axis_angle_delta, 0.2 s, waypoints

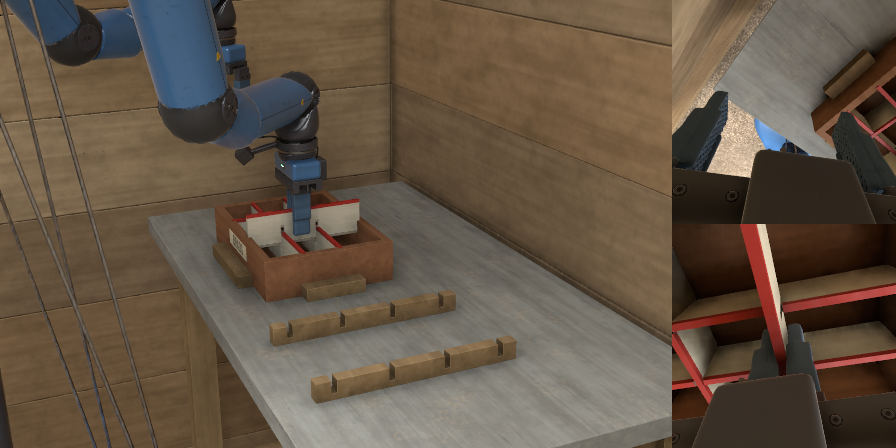R 486 -85 73, 0 0 -100, -50 -87 0, 10. L 604 199 216, 0 0 -100, 0 -100 0, 94. Base. Camera -614 -1040 601, 74 59 -34, 62 -79 -2

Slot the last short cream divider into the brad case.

right position: 0.0 0.0 -1.6; rotation: -0.40 -0.48 0.78 0.2; gripper: 0.0
left position: 0.0 0.0 0.0
